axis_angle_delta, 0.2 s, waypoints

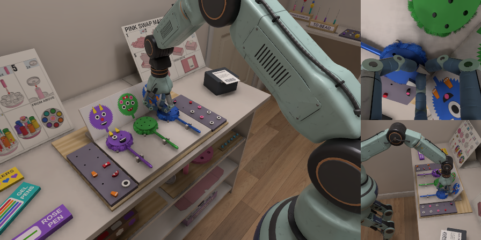R 555 -187 53, -1 0 -100, 99 -11 -1, 17, tips 0 -16 132, 14 8 133, -14 8 132. Base. Camera 60 393 606, 44 -65 -62, -80 -59 4

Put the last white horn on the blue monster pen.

position: 0.0 0.0 0.7; gripper: 1.7; thumb: 0.0 -0.1 0.1; index: 0.0 0.0 0.0; middle: 0.0 0.0 0.0
base: 0.0 0.0 0.0
